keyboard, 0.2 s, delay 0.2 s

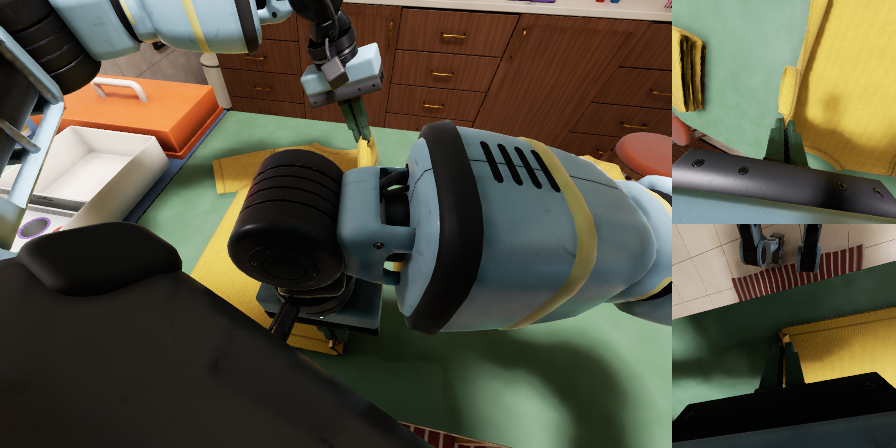R 0 349 108, 13 99 -3, -97 14 20, 5. L 44 279 417, 36 93 -7, -91 36 18, 3. Base. Head 32 52. Camera 401, 0 79 62, 100 0 0

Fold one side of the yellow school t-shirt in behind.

R> z2 L> a1 f1 x2
